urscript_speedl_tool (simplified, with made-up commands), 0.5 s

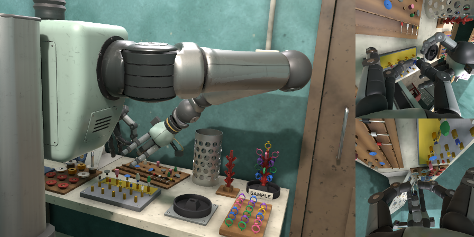R -103 375 1104, -64 72 28, -41 -1 -91, 12, tips 0 -16 129, 23 103 129, 0 14 131, -23 102 129. L -142 343 1126, 59 78 -22, 69 -63 -37, 2, tips 0 11 145, 23 -85 143, 0 -9 146, -23 -82 144. Base. Camera 500, 1 22 98, 100 -5 0

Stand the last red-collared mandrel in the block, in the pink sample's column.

right: speedl(in_tool([0.030, -0.034, 0.007, 0.58, 0.44, 0.83]), a=5)
right: rq_move(231)
right: set_thumb([0.000, 0.000, 0.000])
right: set_index([0.000, 0.000, -0.002])
right: set_middle([0.000, 0.000, 0.000])
right: set_ring([0.000, 0.000, 0.000])
left: speedl(in_tool([0.000, -0.067, -0.155, 0.50, 0.29, -0.54]), a=5)
left: rq_move(255)
left: set_thumb([0.000, 0.000, 0.000])
left: set_index([0.000, 0.000, 0.000])
left: set_middle([0.000, 0.000, 0.000])
left: set_ring([0.000, 0.000, 0.000])
set_base([0.000, 0.000, 0.000])
